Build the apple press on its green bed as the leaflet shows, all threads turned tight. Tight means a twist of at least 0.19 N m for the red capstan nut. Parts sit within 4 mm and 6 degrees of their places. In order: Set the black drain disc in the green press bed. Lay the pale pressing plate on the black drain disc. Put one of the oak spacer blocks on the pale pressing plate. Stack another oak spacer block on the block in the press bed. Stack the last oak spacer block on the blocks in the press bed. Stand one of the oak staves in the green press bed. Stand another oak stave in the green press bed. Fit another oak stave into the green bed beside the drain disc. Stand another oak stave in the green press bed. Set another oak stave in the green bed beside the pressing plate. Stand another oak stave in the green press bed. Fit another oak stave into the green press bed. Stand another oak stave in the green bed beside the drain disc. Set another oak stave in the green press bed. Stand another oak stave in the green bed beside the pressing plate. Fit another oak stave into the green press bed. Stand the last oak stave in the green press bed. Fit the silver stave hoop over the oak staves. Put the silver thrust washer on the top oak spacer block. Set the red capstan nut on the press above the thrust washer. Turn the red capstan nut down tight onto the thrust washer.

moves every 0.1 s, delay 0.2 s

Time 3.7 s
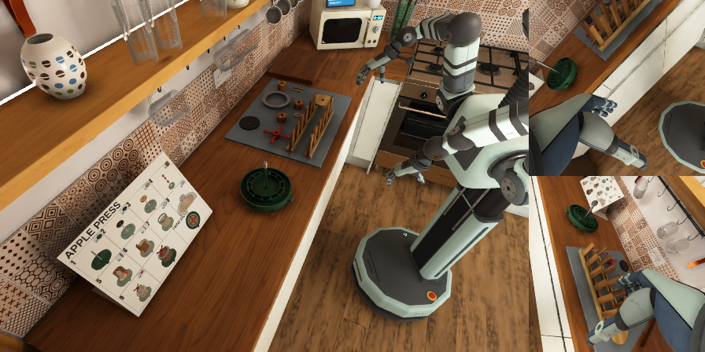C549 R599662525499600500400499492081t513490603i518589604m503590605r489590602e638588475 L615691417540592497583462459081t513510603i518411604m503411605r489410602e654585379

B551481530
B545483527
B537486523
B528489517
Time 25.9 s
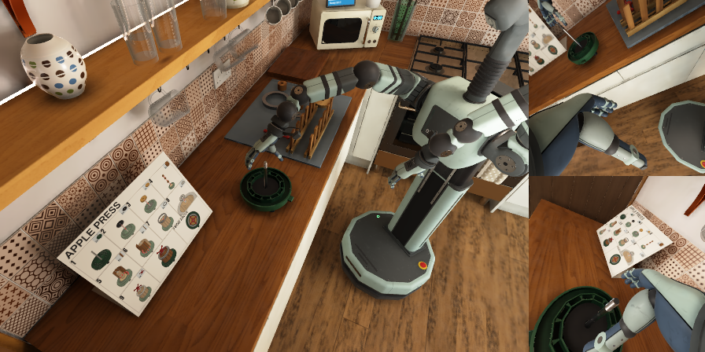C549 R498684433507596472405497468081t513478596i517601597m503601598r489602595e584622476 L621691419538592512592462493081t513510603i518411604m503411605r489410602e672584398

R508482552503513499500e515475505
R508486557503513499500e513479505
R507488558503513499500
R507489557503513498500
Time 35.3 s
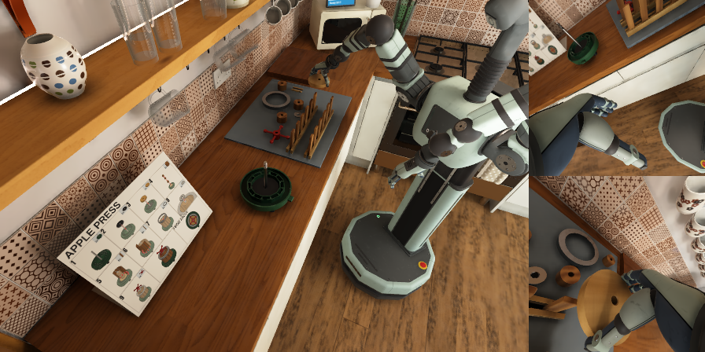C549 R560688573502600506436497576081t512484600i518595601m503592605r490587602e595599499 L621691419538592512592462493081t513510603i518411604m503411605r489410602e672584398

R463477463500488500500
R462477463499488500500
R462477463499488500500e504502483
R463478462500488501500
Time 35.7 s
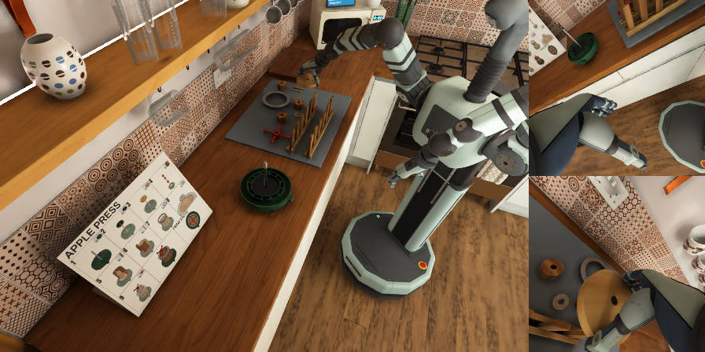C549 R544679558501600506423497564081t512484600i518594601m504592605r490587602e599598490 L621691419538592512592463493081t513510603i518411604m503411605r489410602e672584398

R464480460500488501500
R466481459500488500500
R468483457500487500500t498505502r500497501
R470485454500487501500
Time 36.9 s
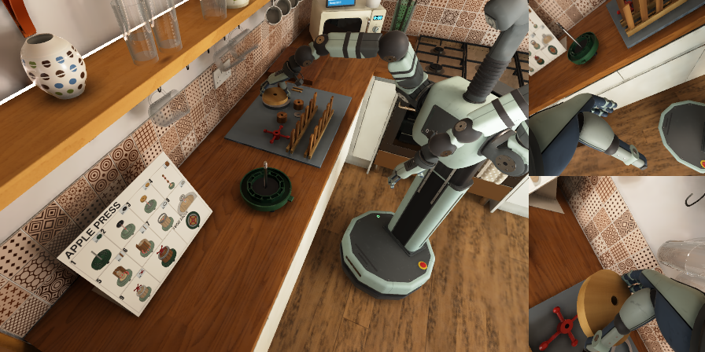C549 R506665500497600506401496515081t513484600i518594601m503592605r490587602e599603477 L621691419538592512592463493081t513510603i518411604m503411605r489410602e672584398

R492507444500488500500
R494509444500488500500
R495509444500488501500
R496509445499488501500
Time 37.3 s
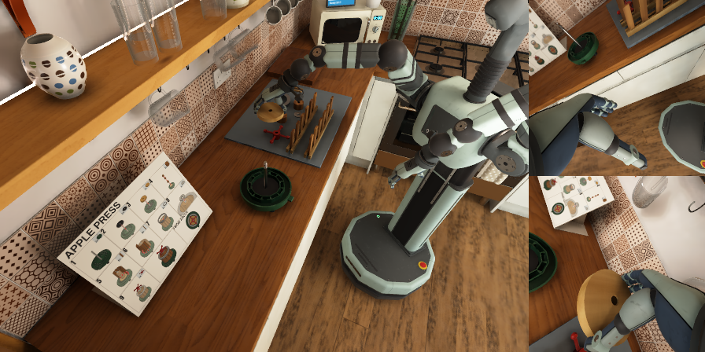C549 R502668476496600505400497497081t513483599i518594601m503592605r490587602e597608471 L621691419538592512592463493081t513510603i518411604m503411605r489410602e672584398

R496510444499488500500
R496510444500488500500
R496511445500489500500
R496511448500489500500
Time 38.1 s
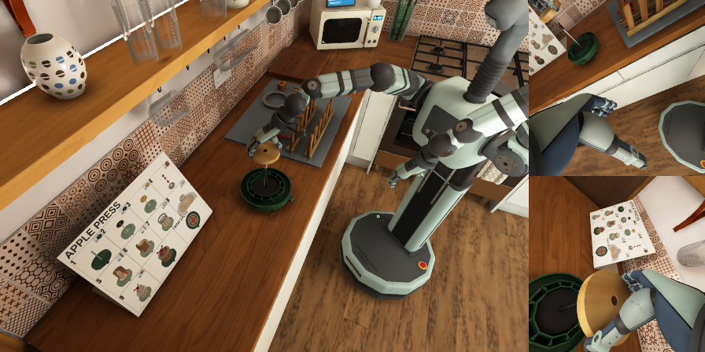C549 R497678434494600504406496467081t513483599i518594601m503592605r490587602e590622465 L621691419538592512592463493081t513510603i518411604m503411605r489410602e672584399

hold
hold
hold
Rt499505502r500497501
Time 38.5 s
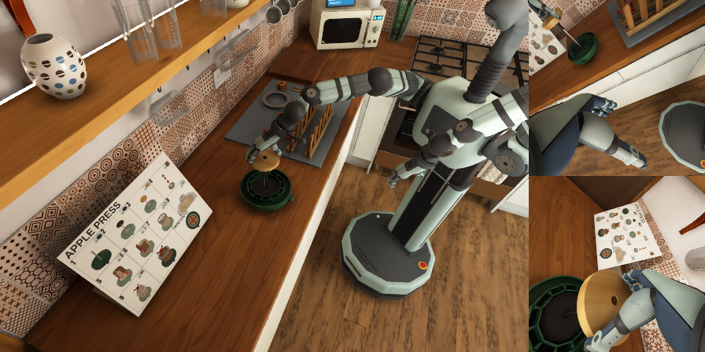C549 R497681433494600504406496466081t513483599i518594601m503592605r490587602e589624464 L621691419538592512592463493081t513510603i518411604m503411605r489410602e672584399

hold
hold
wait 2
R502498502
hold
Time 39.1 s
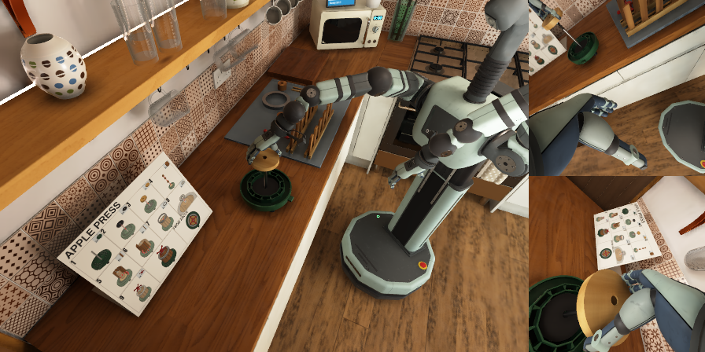C549 R497681433494600504406496466081t513483600i517594601m503592605r489586602e589624464 L621691419538592512592463493081t513510603i518411604m503411605r489410602e672584398

hold
hold
R503500500
R504502500500500501500
R504503501501500502500
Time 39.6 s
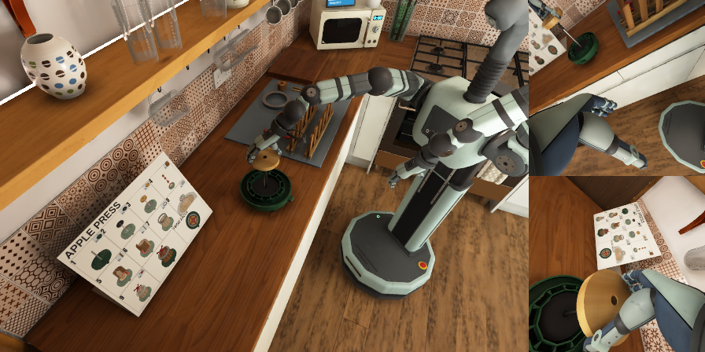C549 R497681434494600504406496466081t513483600i517594601m503592605r489586602e590624464 L621691419538592512592463493081t513510603i518411604m503411605r489410602e672584399

R503504501
R502504500
R502505500t497506502i500494503
R501505501
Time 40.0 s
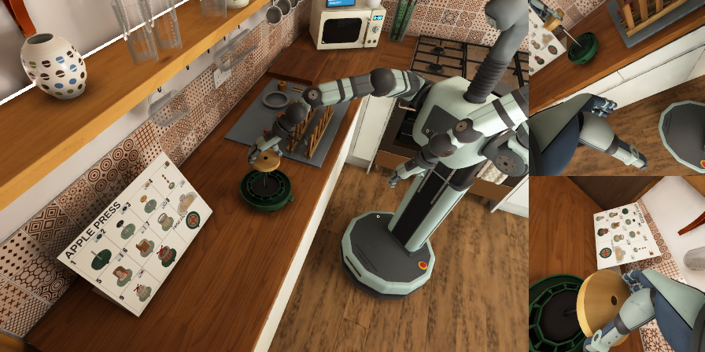C549 R497683434493600505406495466081t513483600i517594601m503592605r489586602e591624462 L621691419538592512592463493081t513510603i518411604m503411605r489410602e672584399

R501505501
R502504501
R502504500
R502503500
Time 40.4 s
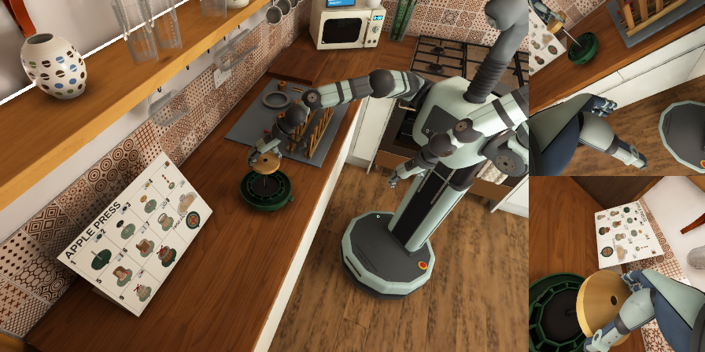C549 R497685434493600505406495466081t513483600i518595601m503592605r489587602e591625462 L621691419538592512592463493081t513510603i518411604m503411605r489410602e672584399

hold
hold
hold
R501508501496500499500
R501516501492499497500
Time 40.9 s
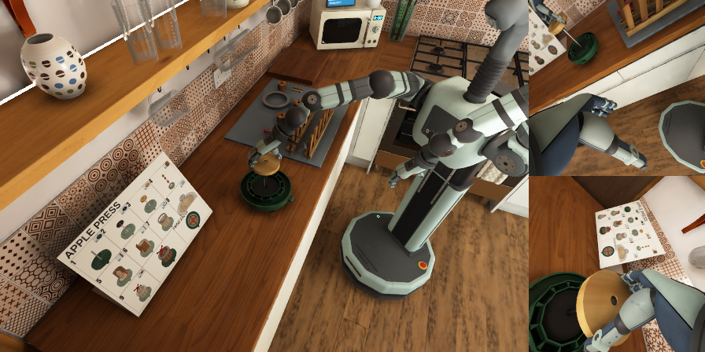C549 R497686434493600505406495466081t513483600i518595601m503592605r489587602e591625462 L621691419538592512592463493081t513510603i518411604m503411605r489410602e672584399

R501521501488499495500
R501519502485499494500t499505501i499492502r501498501
R501518501482499494500
R501519500483499494500
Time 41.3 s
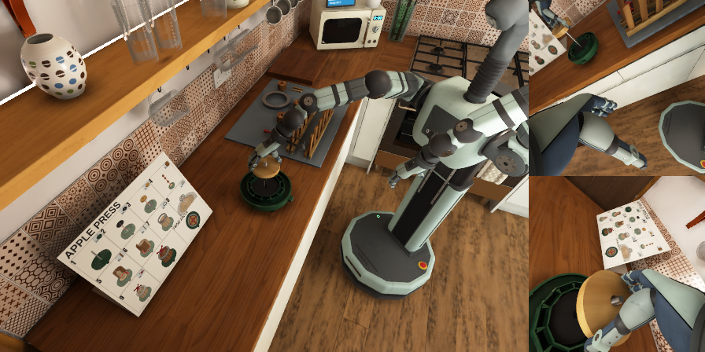C549 R497693433497600492406495466081t512483600i518594602m503592605r489587602e586627466 L621691419538592512592463493081t513510603i518411604m503411605r489410602e672584398

R502525500489499496500
R502531500495499498500t501505502i500495502r501498500e490524502
R502533499e493524498
R503529498
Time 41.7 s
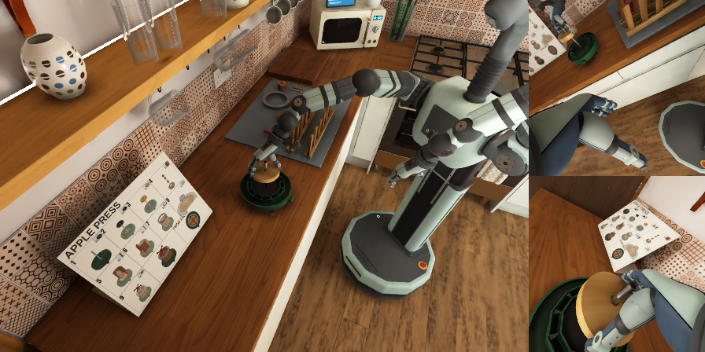C549 R497702433504596473406494466081t512483599i518593601m503592605r489587603e581633471 L621691419538592512592463493081t513510603i518411604m503411605r489410602e672584398

R502520498
R503513499
R503506499
hold
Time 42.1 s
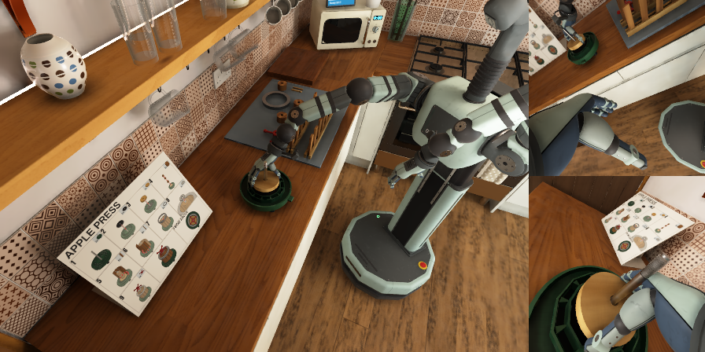C549 R497713434505596472406495466081t512483600i518594601m503592605r489588602e579639471 L621691419538592512592462493081t513510603i518411604m503411605r489410602e672584399

R502499498
hold
Rt498504501i499495501m501494501r500498501
R502499498t500501501i500499501m500498501r500499500
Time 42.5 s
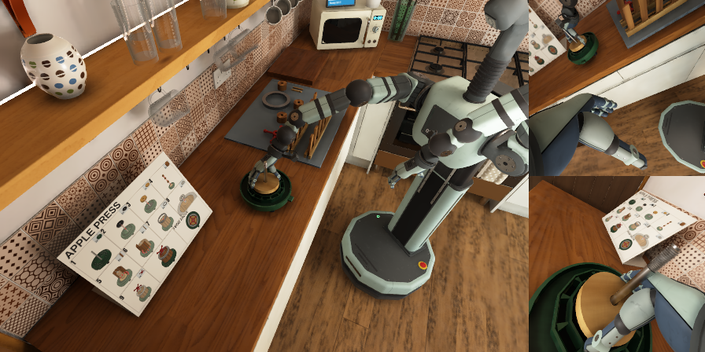C549 R497714434505596472406495466081t512483600i518594601m503592605r490588602e579639471 L621691419538592512592463493081t513510603i518411604m503411605r489410602e672584399

Rt500499500i500501500m500501500r500501500
Ri500501500
R502498499t500500499i500501499m500501499r500501500
R502497499500500500500t499499499m500501499r500501500
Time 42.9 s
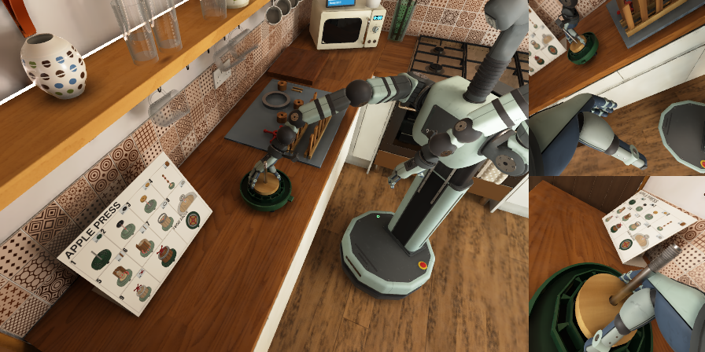C549 R497714433505596472406494466081t512481599i518595601m503594604r489589602e579639471 L621691419538592512592463493081t513510603i518411604m503411605r489410602e672584398

R502496499t500497498i500503497m500503497r500503499
R502496499t500494495i500507495m500508494r501508496
R502493500t500494496i500507495m500509493r500512493
R502482500t500497498i500505497r500509494
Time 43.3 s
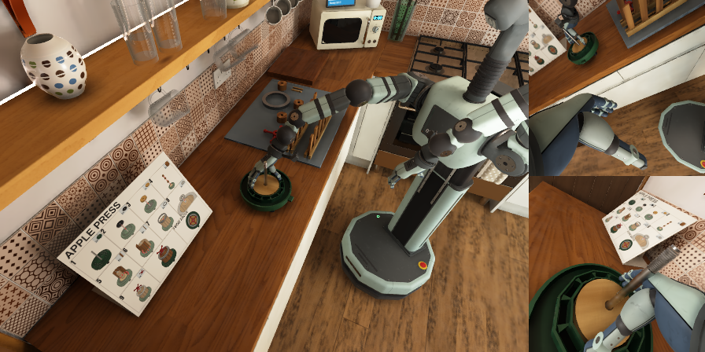C549 R497714433505596471406495466081t512478597i518598599m503597601r489592601e579639471 L621691419538592512592462493081t513510603i518411604m503411605r489410602e672584398

R502470500t501500500r500508495
R502464500m501501499
R502462500
R502462500r500501499
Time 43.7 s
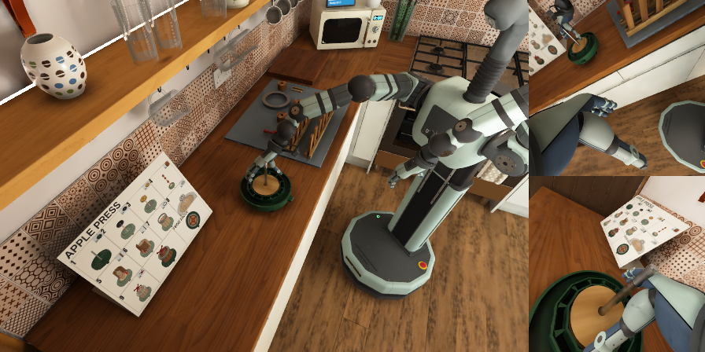C549 R497704433505596471406495466081t512476595i518603596m503604596r489603594e581633472 L621691419538592512592462493081t513510603i518411604m503411605r489410602e672584399

R501462500
R501463501
R502464503500501500500
R501473516499504500500
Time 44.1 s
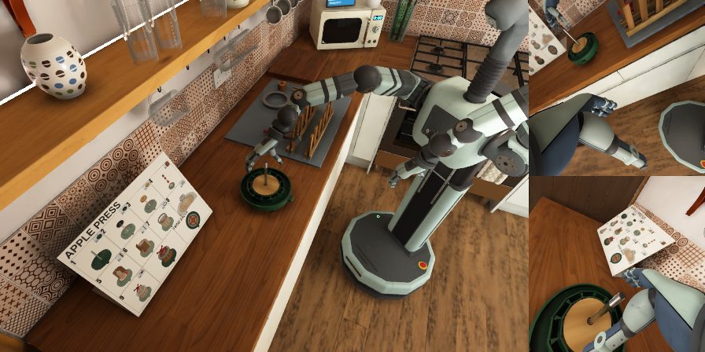C549 R498688433505596472406495466081t513476595i518603596m504604596r489604593e583625473 L621691419538592512592463493081t513510603i518411604m503411605r489410602e672584398

R499486531499506500500
R498500545498506499500
R497509552498506499500e495497515
R496513555498506499500
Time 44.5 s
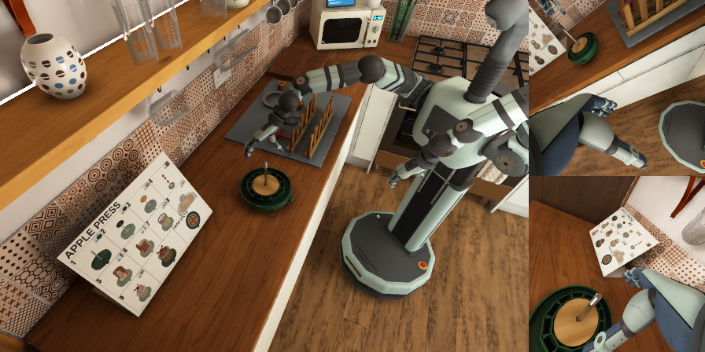C549 R497682444503595470404495472081t513476595i518603596m504604596r489604593e585619478 L621691419538592512592463493081t513510603i518411604m503411605r489410602e672584398

R497515555499507499500
R498514555499507499500
R500513554498506499500
R502513555498506499500
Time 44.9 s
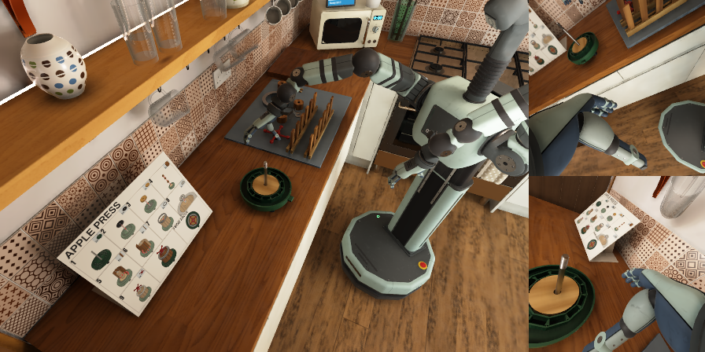C549 R495688467502595468402495482081t513476595i518603596m504604596r489604593e582618485 L621691419538592512592462493081t513510603i518411604m503411605r489410602e672584398

R504514555499507499500
R507514554499507499500
R510514553499506499500
R512513553498506499500
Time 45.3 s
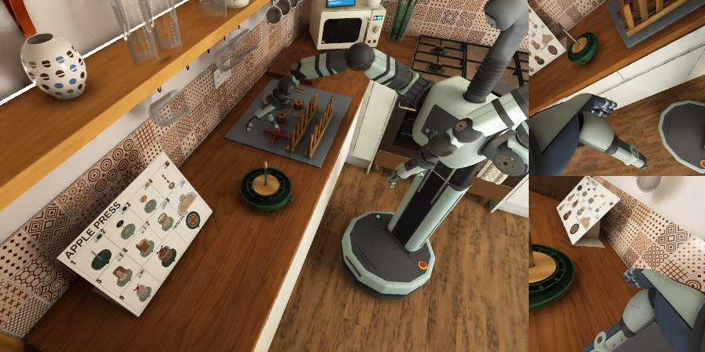C549 R496694489500594465400496491081t513476595i518603596m504604596r489604593e580618496 L621691419538592512592463493081t513510603i518411604m503411605r489410602e672584398

R514513552498507500500e496506524
R517514552498507500500
R520514551499506499500
R522513550499506499500
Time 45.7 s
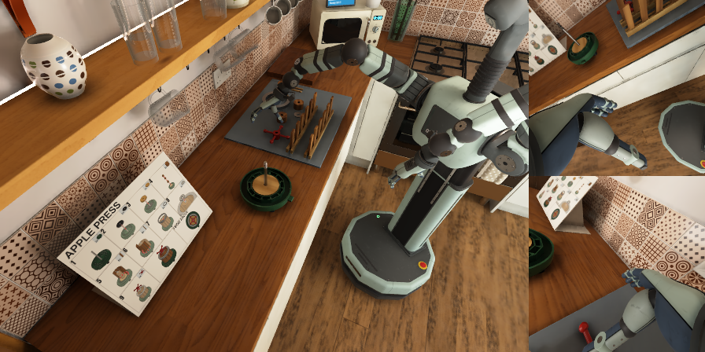C549 R502700512497593463400497501081t513476595i518603596m504604596r489604593e578620507 L621691419538592512592462493081t513510603i518411604m503411605r489410602e672584398

R523513549499506499500
R524513549498507499500
R523513549498507499500
R522513546499506499500
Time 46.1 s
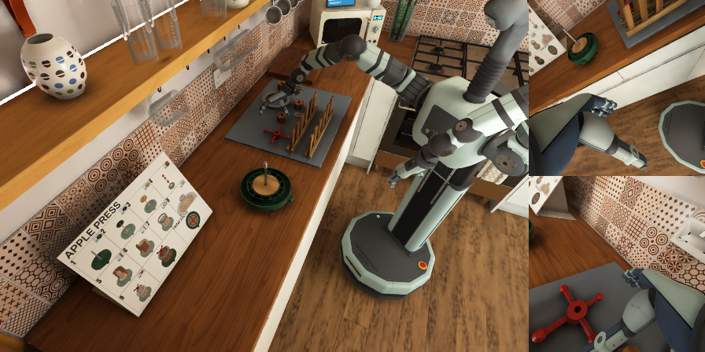C549 R510706532495592461401498510081t513476595i518603596m504604596r489604593e579621519 L621691419538592512592463493081t513510603i518411604m503411605r489410602e672584398

R520513540499505499500
R514514526
R508514513
R503509504500501500500
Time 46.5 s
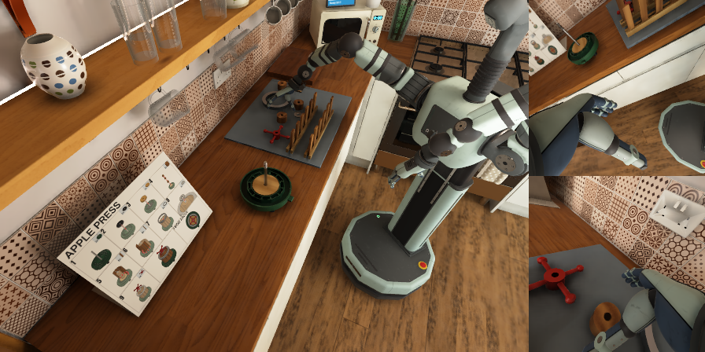C549 R518712549493591460401500517081t513476595i518603596m504604596r489604593e581626531 L621691419538592512592463493081t513510603i518411604m503411605r489410602e672584398

hold
hold
hold
hold
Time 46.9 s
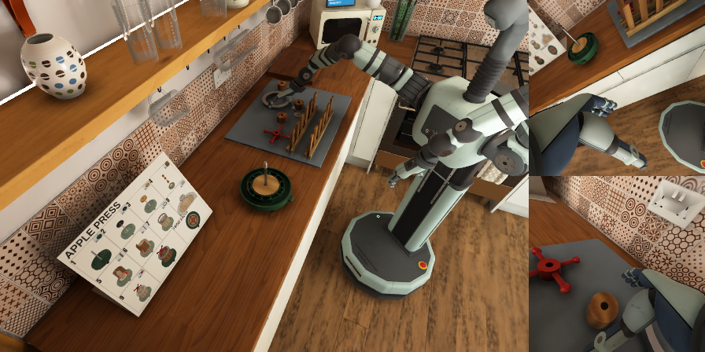C549 R518715550493591460402500518081t513476595i518603596m504604596r489604593e581627532 L621691419538592512592462493081t513510603i518411604m503411605r489410602e672584398

hold
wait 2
R501499498
hold
hold
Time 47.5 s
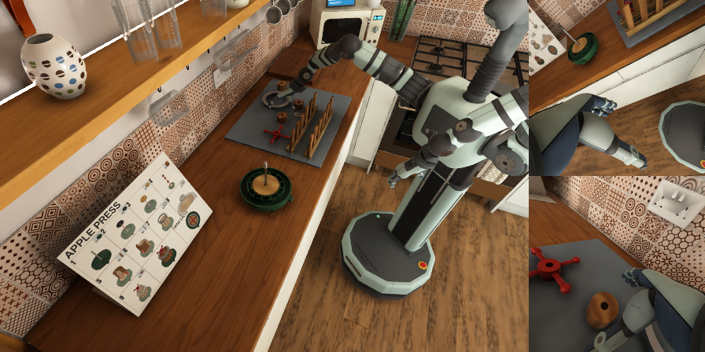C549 R518715550493591460402500518081t513476595i518603596m504604596r489604593e581627532 L621691419538592512592463493081t513510603i518411604m503411605r489410602e672584398

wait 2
Rt500503502i501497503m500498502r500493503
Rt501507505i501491506m501494505r500465505
Rt500511507i502489507m501489507r501436484
Rt499511506i501490506m502488507r502440463
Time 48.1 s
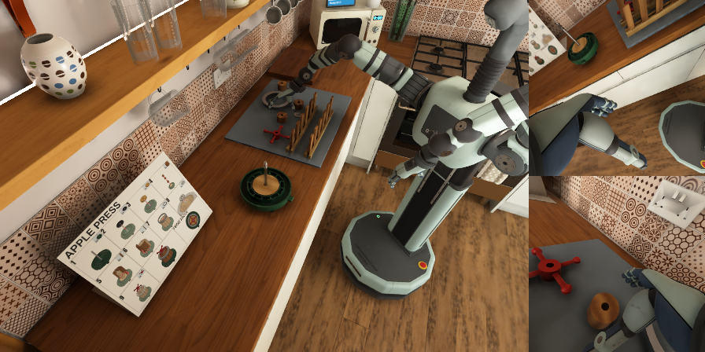C549 R518715550493591460402500518081t513477596i518602597m504603597r489600595e581627532 L621691419538592512592463493081t513510603i518411604m503411605r489410602e672584398

Rt500508504i501493504r501466461
Rt500504502r501490475
Ri500498501
Rr501499496
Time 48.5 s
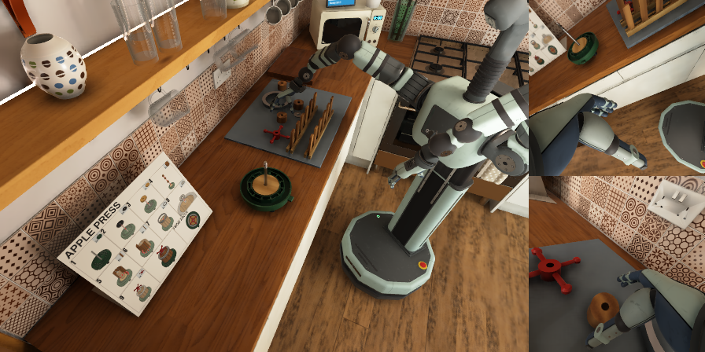C549 R518715550493591460402500518081t513489603i520590604m506591605r491535562e581627532 L621691419538592512592463493081t513510603i518411604m503411605r489410602e672584398

R501501498t500504501i500497501m500496500
R501506497t500507501i500493501m500493500
R500510497i500490501m500490500r500500499
R500511497t500504501i500495500m500495500
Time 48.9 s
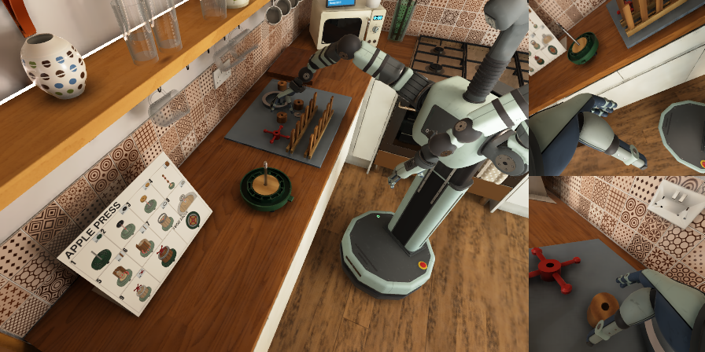C549 R518715549493591460402500518081t513491603i520588605m506588605r492534556e580628532 L621691419538592512592463493081t513510603i518411604m503411605r489410602e672584398

R500510497i500497500m500495500
R501509498
R501506499t500498500i500501500m500499500
Rt500504501i500497500m500497500r500500499
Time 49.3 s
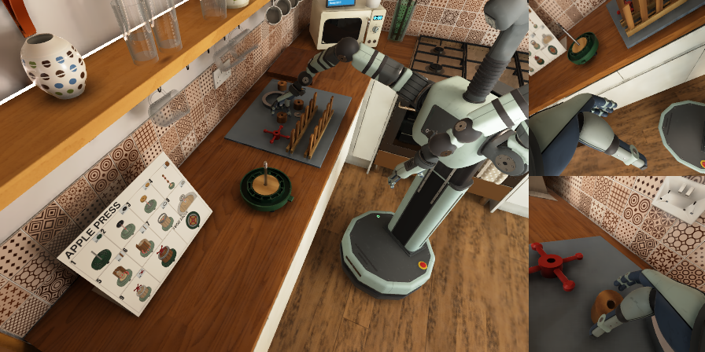C549 R518720548493591460402500518071t513496605i520580605m506580605r492534555e579631532 L621691419538592512592463493081t513510603i518411604m503411605r489410602e672584398

R502500500t500497500i500499500m499500500r500501500
Rt500500499r500500501
Rt500501499m500501500r500500501
Rt500504500
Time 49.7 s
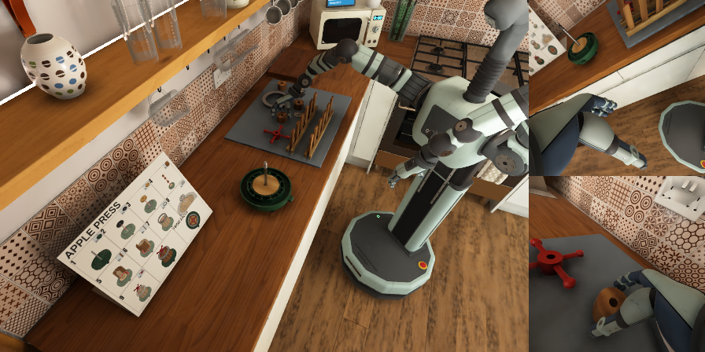C549 R518722548493591460402500518069t513496605i520578606m505578605r492534555e579632532 L621691419538592512592463493081t513510603i518411604m503411605r489410602e672584398

Rt500505500i500498500m500498500
Rt500505500i500496500m500495500
R501500500i500496500m500495500
Rt500504500i500496500m500495500
Rt500504500i500496500m500495500
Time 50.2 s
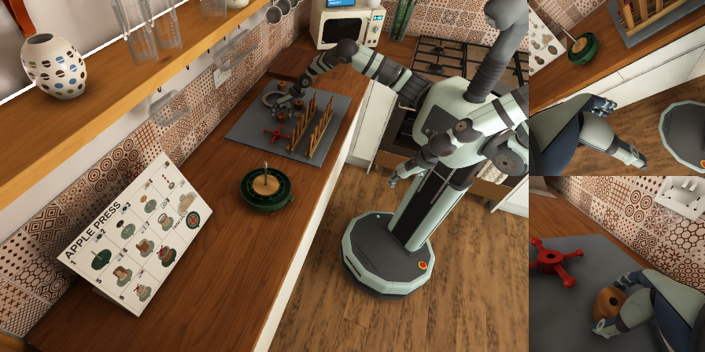C549 R518722548493591460402500518061t513502605i520576606m505576605r492534556e579632532 L621691419538592512592463493081t513510603i518411604m503411605r489410602e672584398

Rt500504500i500496500m500495500
Rt500504500i500496500m500495500
Rt500504500i500496500m500495500
Rt500504500i500495500m500495500
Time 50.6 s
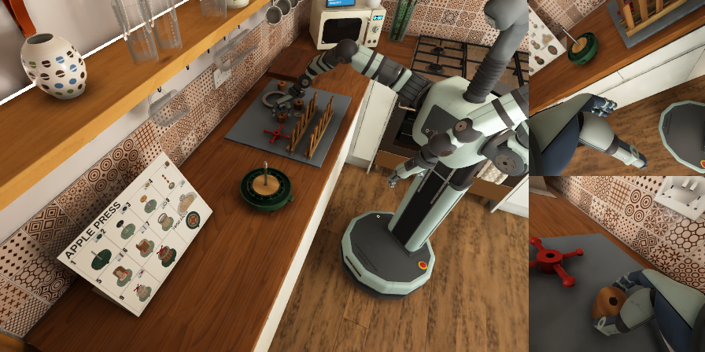C549 R518722548493591460402500518052t513506605i520571606m505570605r492534556e579632533 L621691419538592512592463493081t513510603i518411604m503411605r489410602e672584398

Rt500499500i500495500m501500500
Ri500495500m500501500
Ri500495500
Rt500507500i500498500m500497500r500500499
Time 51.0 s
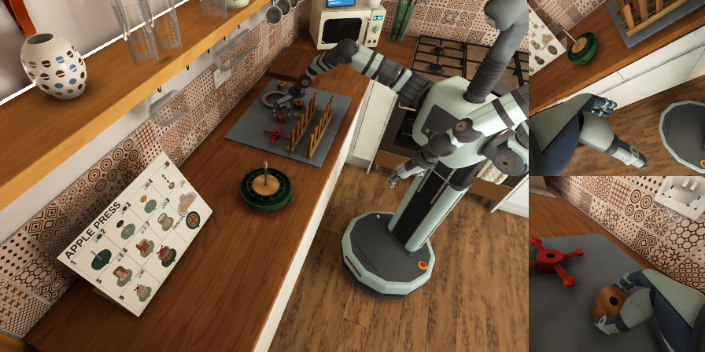C549 R518722548493591460402500518048t513507605i520566606m505568605r492534556e579632533 L621691419538592512592463493081t513510603i518411604m503411605r489410602e672584398

Rt500514499i500496499m500493499r500500497
Rt501521498i499494499m500491498
R502496499t501518498i499492499
R502483499500499500500t501519498i499490499m500490498r500500498
R501468498500498500500i499490498r500500498
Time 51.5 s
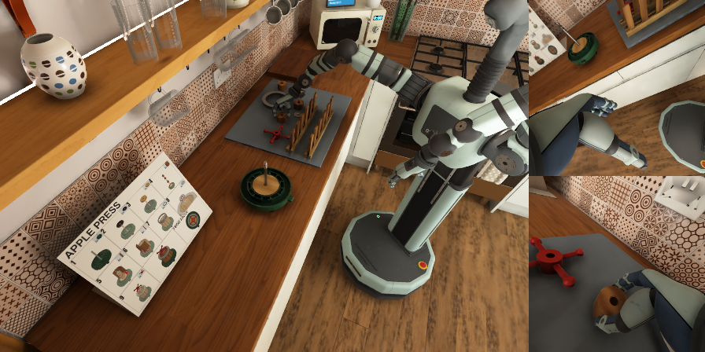C549 R518722548493591460402500518044t513509605i520565605m505567605r492534553e579632532 L621691419538592512592463493081t513510603i518411604m503411605r489410602e672584398

R500458490500497501500r500500498e505476486
R499456480500497501500t501519497r500500498
R496465465500497500500
R493476453500497500500r500500498
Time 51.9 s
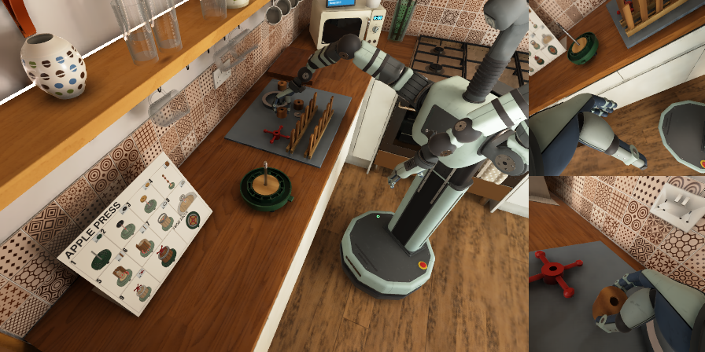C549 R517709546493591460401499515044t513509605i520564605m505566605r492534551e581622527 L621691419538592512592463493081t513510603i518411604m503411605r489410602e672584398

R492482447500497500500
R492483446500497500500
R492483447500497500500r500501498
R493483447500497500500
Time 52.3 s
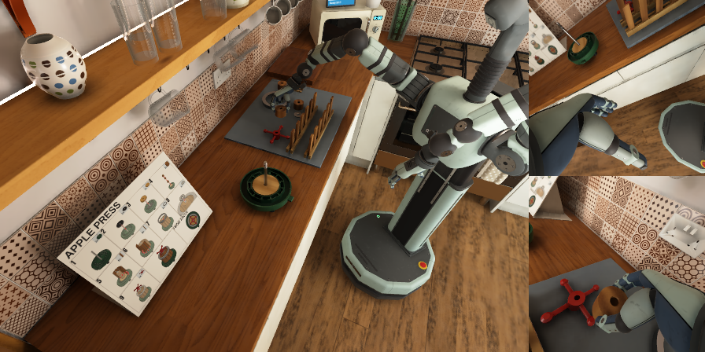C549 R514700527495591460401500511044t513509605i520564605m505566605r492534549e582614512 L621691419538592512592462493081t513510603i518411604m503411605r489410602e672584398

R493483447500497500500
R493483446500497500500
R492483446500497500500r500501499
R492483446500497500500
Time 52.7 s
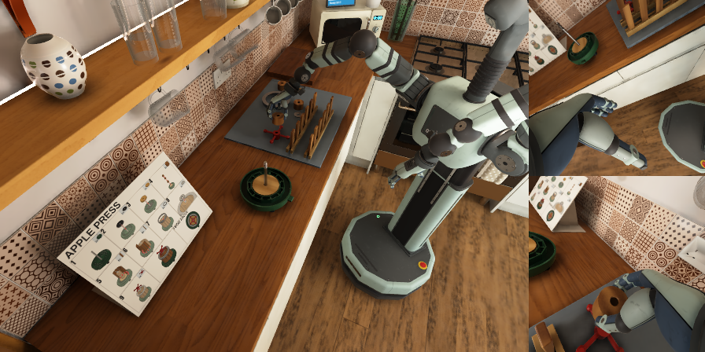C549 R510693505497591459400500507044t513509605i520564605m505566605r492535547e585610498 L621691419538592512592462493081t513510603i518411604m503411605r489410602e672584398

R492483447500497500500e507500470
R492483447500497501500
R493483447500497501500
R493483447500497500500
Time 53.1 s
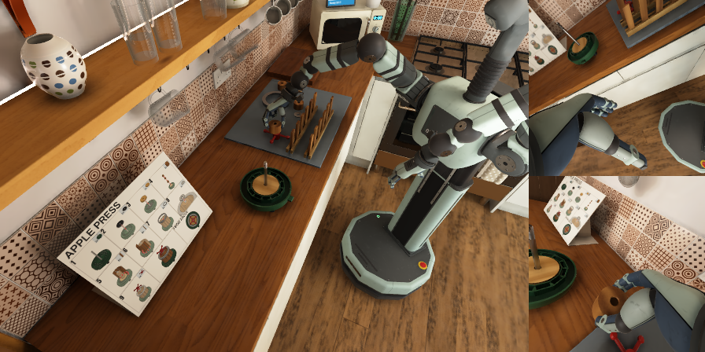C549 R506686482500591459400500502044t513509605i520564605m505566605r492536547e588609486 L621691419538592512592463493081t513510603i518411604m503411605r489410602e672584399

R493483446500497500500
R493483446500497501500
R492483447500497501500
R493484448500497500500
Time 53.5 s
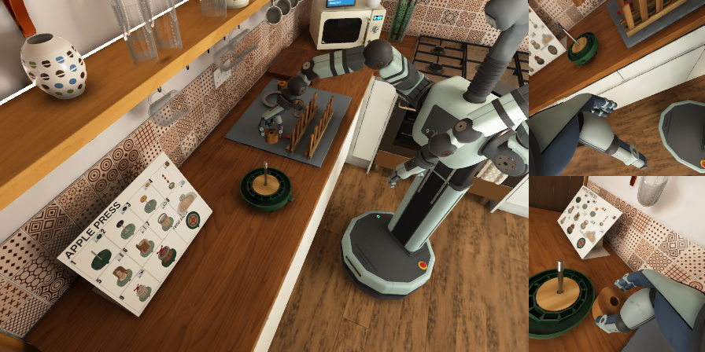C549 R502680460501591459400500497044t513509605i520564605m505566605r492536547e590610478 L621691419538592512592462493081t513510603i518411604m503411605r489410602e672584399

R493486451500497500500
R494490456500497501500
R497500471t502519498i499491499
R499508485
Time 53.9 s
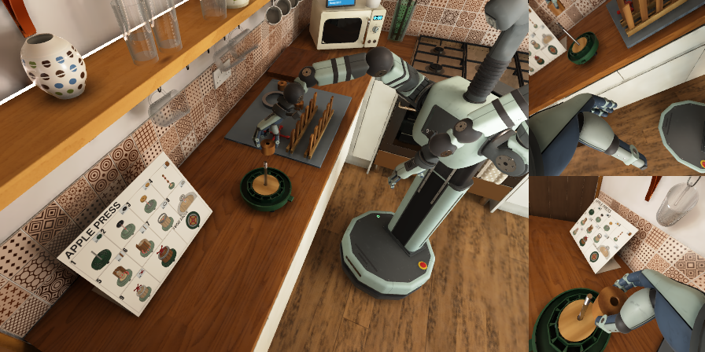C549 R498674439503591460400500493044t513509605i520564605m505566605r492536547e589615474 L621691419538592512592463493081t513510603i518411604m503411605r489410602e672584399

R501508496
hold
R502499501
hold
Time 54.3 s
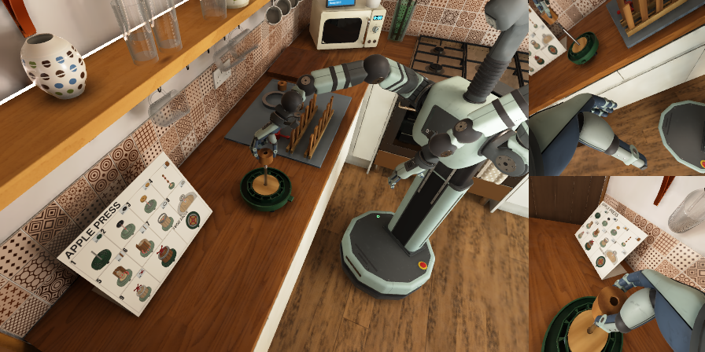C549 R497676433503591460400500492044t514509605i520564605m505566605r492536547e588618472 L621691419538592512592463493081t513510603i518411604m503411605r489410602e672584399

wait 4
R502499501
hold
R502499501
hold
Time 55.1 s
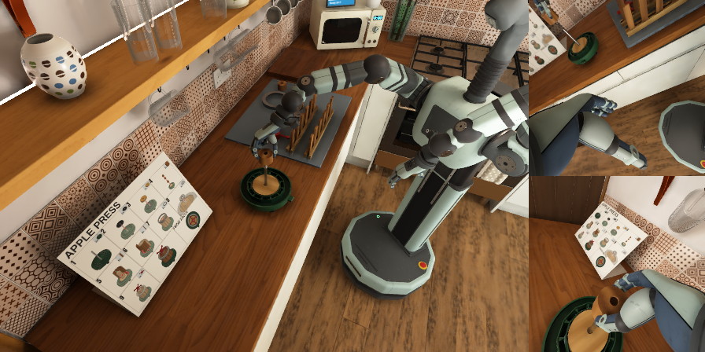C549 R498676433503591460400500492044t514509605i520564605m505566605r492536547e588618472 L621691419538592512592463493081t513510603i518411604m503411605r489410602e672584398

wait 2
R501500499502500499500
R501502497504500499500
R501504497504500500500
R501505499
R501504500501500500500
